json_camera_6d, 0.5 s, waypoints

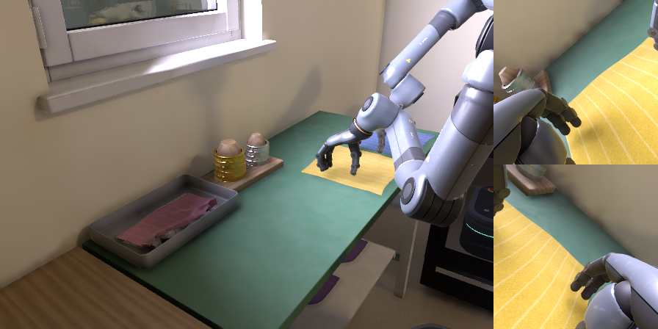R 393 -59 1329, 4 91 42, -82 -20 53, 64, tips 17 7 124, 27 87 125, 6 87 125, -16 87 121. L 273 7 1192, 4 91 42, 78 23 -59, 64, tips 17 -6 123, 27 -86 125, 6 -87 124, -16 -87 121. Base. Camera 1344, -3 -90 -43
{"right": {"position": [0.393, -0.059, 1.329], "rotation": [-0.564, 0.369, -0.739, -0.824, -0.205, 0.528], "gripper": 0.064, "thumb": [0.017, 0.007, 0.124], "index": [0.027, 0.087, 0.125], "middle": [0.006, 0.087, 0.125], "ring": [-0.016, 0.087, 0.121]}, "left": {"position": [0.273, 0.007, 1.192], "rotation": [0.630, -0.350, 0.693, 0.775, 0.234, -0.587], "gripper": 0.064, "thumb": [0.017, -0.006, 0.123], "index": [0.027, -0.086, 0.125], "middle": [0.006, -0.087, 0.124], "ring": [-0.016, -0.087, 0.121]}, "base": [0.000, 0.000, 0.000]}

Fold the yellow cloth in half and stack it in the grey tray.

{"right": {"position": [0.393, -0.059, 1.329], "rotation": [-0.564, 0.369, -0.738, -0.824, -0.205, 0.528], "gripper": 0.064, "thumb": [0.017, 0.007, 0.124], "index": [0.027, 0.087, 0.125], "middle": [0.006, 0.087, 0.125], "ring": [-0.016, 0.087, 0.121]}, "left": {"position": [0.273, 0.007, 1.192], "rotation": [0.630, -0.351, 0.693, 0.775, 0.233, -0.587], "gripper": 0.047, "thumb": [0.017, -0.006, 0.123], "index": [0.025, -0.068, 0.125], "middle": [0.006, -0.068, 0.125], "ring": [-0.016, -0.086, 0.121]}, "base": [0.000, 0.000, 0.000]}
